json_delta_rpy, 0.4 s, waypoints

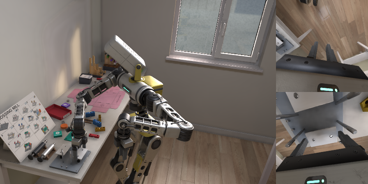R 451 53 63, 0 0 -100, -71 -70 0, 104. L 330 370 232, 0 0 -100, 1 100 0, 28. Base. Camera 812 1211 1072, -49 -75 -44, -85 52 6

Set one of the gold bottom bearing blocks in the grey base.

{"right": {"position": {"x": -1.9, "y": -6.8, "z": 67.7}}, "left": {"grip": 0.82}}
